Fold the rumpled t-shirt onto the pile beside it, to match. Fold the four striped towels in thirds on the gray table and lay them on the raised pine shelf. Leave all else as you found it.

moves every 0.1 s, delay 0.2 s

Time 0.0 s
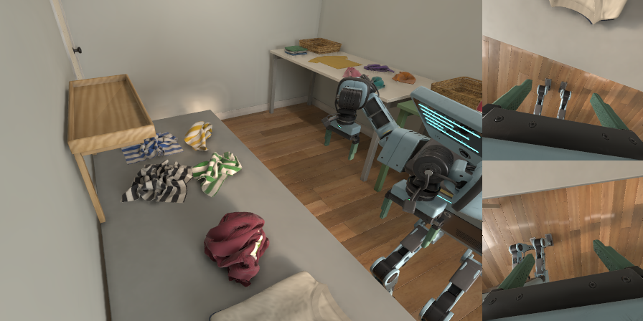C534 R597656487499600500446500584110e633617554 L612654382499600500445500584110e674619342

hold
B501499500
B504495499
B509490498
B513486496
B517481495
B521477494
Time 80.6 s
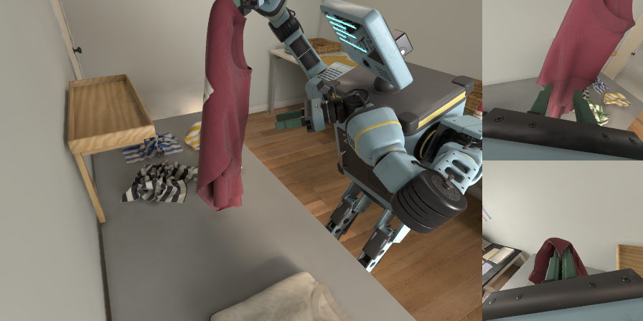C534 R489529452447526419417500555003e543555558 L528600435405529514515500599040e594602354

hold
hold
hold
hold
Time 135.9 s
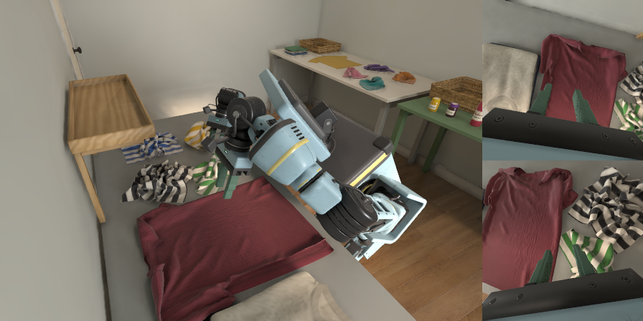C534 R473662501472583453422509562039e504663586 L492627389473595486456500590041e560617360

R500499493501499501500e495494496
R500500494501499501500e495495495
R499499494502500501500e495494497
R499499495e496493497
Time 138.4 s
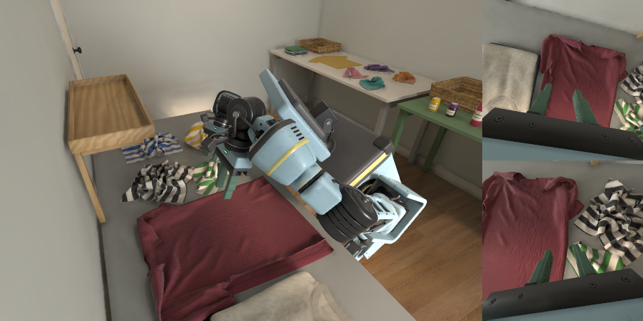C534 R470663481465585460425500566039e489654570 L492627389473595486456500590041e560616360

R493506468500503500500
R493507469500503500500
R492508471499503500500
R491509472499503500500
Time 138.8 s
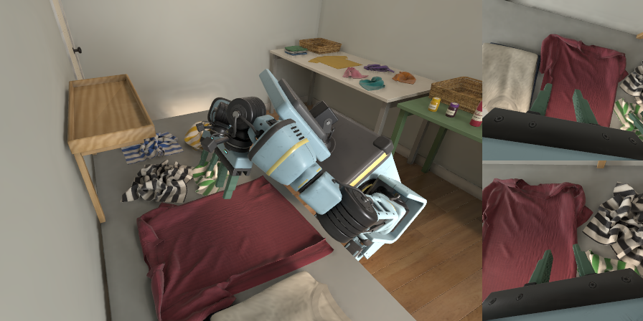C534 R467665467464585462428500569039e481654556 L492627389473595486456500590041e560616360

R491509472500503501500
R490509472500503501500e491500473
R489509473500503500500e493498477
R489510475500503500500e494500478
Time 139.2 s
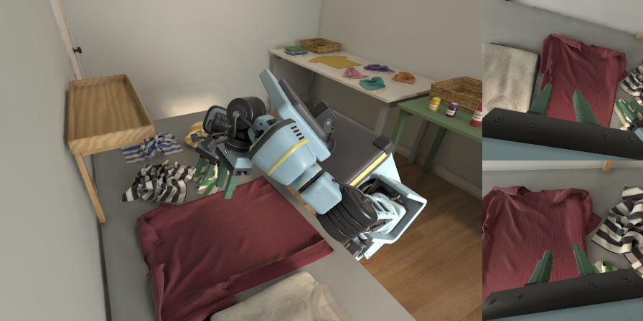C534 R463669455461585464431500573039e476655544 L492627389473595486456500590041e560616360

R488510476500503500500
R487511476500503500500
R487511476499503500500
R487512477499503500500
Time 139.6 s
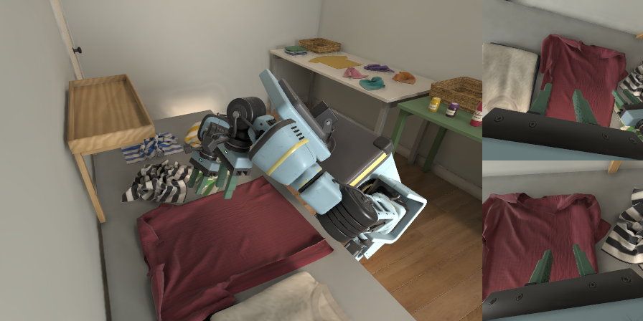C534 R458673444460585466435500576039e474655534 L492627389473595486456500590041e560616360

R486512478500502501500
R485514479500502501500
R485516479500502500500
R484516479500502500500
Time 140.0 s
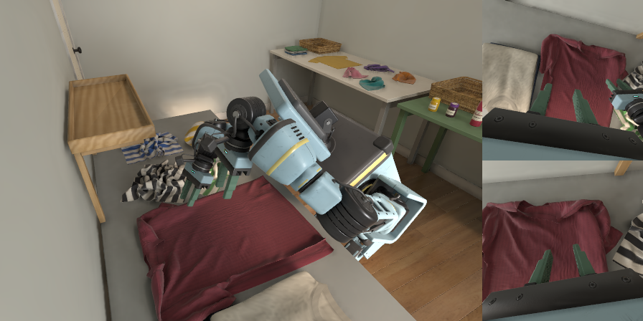C534 R452679434459585467438500578039e473658525 L492627389473595486456500590041e560616360

R484517480500503500500
R483519480
R482520480499502501500
R482519481499502501500e501505482
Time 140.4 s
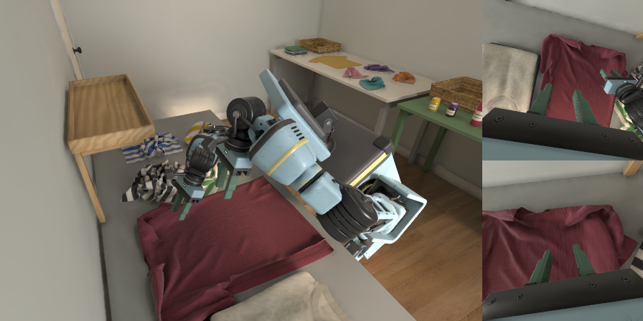C534 R445687425458585469440500580039e473661516 L492627389473595486456500590041e560616360

R482520482500503500500
R482519484
R489513490
R496504497
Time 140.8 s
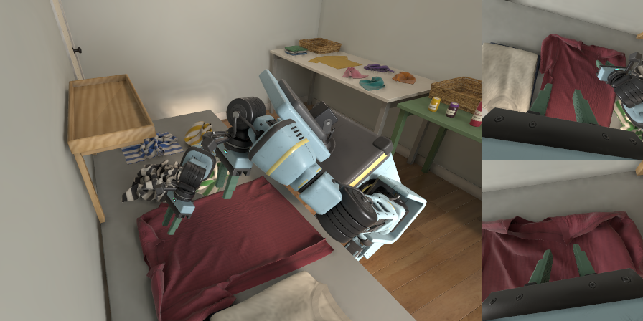C534 R437695418457585470443500582039e474664508 L492627389473595486456500590041e560616360

hold
hold
R496507501
R492514501500501500500
